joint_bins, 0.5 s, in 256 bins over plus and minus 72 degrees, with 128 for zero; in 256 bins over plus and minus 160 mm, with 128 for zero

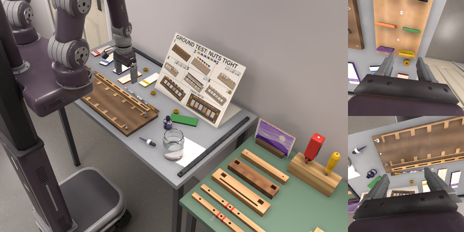R joints -13 19 30 122 0 9 13, 327 -124 1022, 0 0 -100, 0 100 0, 94. L joints 34 49 28 92 3 12 -37, 365 395 903, 0 -2 -100, 0 100 -2, 59. Torso joints 858. Base. Camera -353 -1056 1828, 54 50 -68, 70 -71 2

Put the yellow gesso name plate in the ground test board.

128 128 128 128 128 128 129 255 128 131 128 126 128 128 127 161 128 128 128 128
